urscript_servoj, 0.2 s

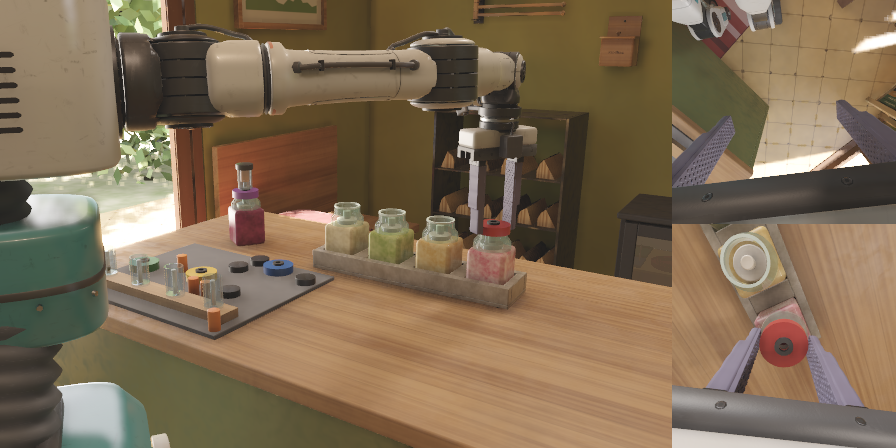R joints 81 96 -84 52 -88 88 -48, 239 -775 134, 0 0 -100, 8 -100 0, 57. L joints -28 134 53 127 129 -79 63, 316 198 289, 0 0 -100, 0 100 0, 128. Torso joints 383. Base. Camera -701 -144 439, 91 -33 -27, -34 -94 0
servoj([1.4216, 1.6771, -1.4747, 0.9123, -1.5302, 1.5370, -0.8450]) # right
rq_move(141) # right
servoj([-0.4899, 2.3306, 0.9247, 2.2142, 2.2558, -1.3867, 1.0990]) # left
rq_move(0) # left
set_torso([0.383])
set_base([0.000, 0.000, 0.0000])

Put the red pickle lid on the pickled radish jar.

servoj([1.4626, 1.6764, -1.5170, 0.9134, -1.5325, 1.5355, -0.3647]) # right
rq_move(153) # right
servoj([-0.4928, 2.3306, 0.9262, 2.2144, 2.2541, -1.3864, 1.1004]) # left
set_base([0.000, 0.000, 0.0003])
